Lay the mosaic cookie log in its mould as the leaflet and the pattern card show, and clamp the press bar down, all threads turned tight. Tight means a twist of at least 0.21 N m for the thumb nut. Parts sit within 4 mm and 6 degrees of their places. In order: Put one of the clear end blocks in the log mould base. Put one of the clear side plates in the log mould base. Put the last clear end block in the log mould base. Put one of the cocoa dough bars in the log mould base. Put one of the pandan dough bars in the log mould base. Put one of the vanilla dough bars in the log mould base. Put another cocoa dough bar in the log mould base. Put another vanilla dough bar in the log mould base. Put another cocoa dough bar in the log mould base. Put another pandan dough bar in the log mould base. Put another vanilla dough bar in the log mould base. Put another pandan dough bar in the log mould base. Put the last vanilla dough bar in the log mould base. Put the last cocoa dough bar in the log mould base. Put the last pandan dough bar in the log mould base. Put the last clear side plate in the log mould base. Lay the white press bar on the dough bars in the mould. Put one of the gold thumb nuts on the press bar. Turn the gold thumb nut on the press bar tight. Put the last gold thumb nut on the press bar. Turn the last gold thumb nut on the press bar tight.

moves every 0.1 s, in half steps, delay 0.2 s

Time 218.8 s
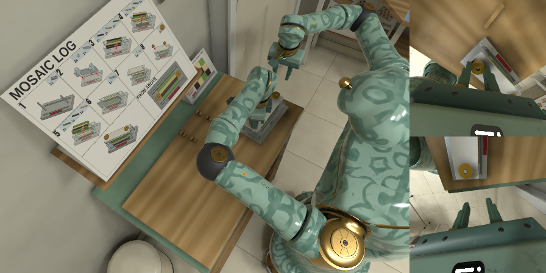C560 R552710430500600500411500545037e617673458 L526717386499600500518500598027e493656321

L501500502497614499500
L501500502498616501500
L501500504500616500500
L503500503499614498500
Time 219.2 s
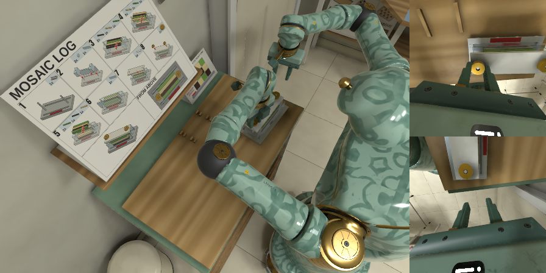C560 R552710430500600500411500545037e617673458 L525718386499600499585501552027e494653321

L503500503499616498500
L504500505499614498500
L506500504499616498500
L506500504499614498500
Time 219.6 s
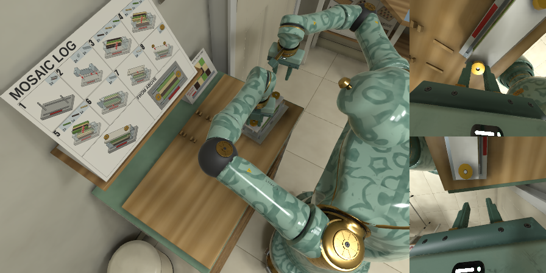C560 R552710430500600500411500545037e617673458 L525718385499600499596501471027e495650321

R503500501 L508500504499616496500
L507500502497616497500
L509500501497616497500
L509500501497614497500
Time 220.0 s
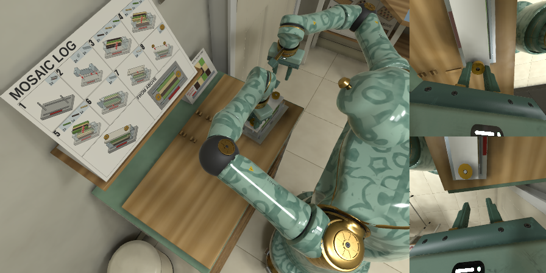C560 R552710430500600500411500545037e617673458 L524718386498600500532500405027e496647321

L509500501497614497500
L508500499497616497500
L508500499497616497500
L508500497495614498500
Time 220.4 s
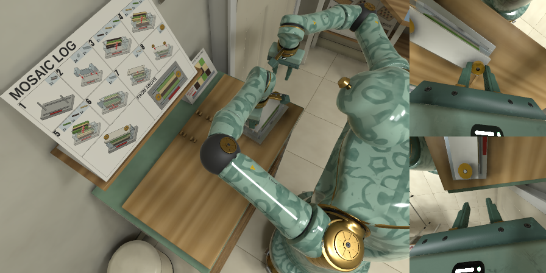C560 R552710430500600500411500545037e617673458 L524718386498600500460500408027e497646321

L508500497496606500500
L508500497497568499500
hold
hold
